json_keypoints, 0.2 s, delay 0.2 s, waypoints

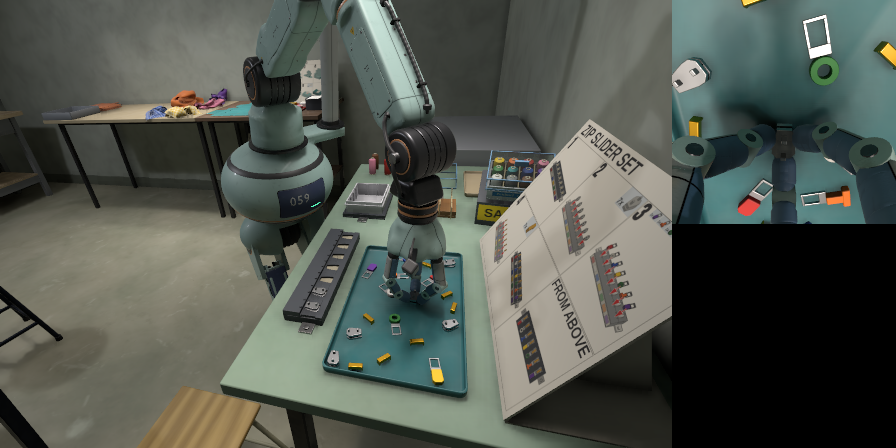R 540 -47 26, 0 -1 -100, -99 -16 0, 14, tips 0 -15 146, 13 8 146, -14 8 146. Base. Camera 877 -403 433, -75 46 -48, 56 82 -8
{"arm": {"points": [539.5, -46.3, 145.6, 556.9, -44.2, 25.6, 522.9, -49.7, 25.5], "thumb": [0.0, -15.1, 146.2], "index": [12.8, 7.8, 146.2], "middle": [-13.6, 7.9, 146.2]}, "base": [0.0, 0.0, 0.000]}

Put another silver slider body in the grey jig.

{"arm": {"points": [526.1, -55.4, 165.3, 534.2, -50.1, 45.2, 517.9, -61.8, 45.3], "thumb": [0.0, -11.0, 144.3], "index": [7.7, 4.2, 143.4], "middle": [-9.0, 5.4, 144.0]}, "base": [0.0, -0.3, -0.001]}
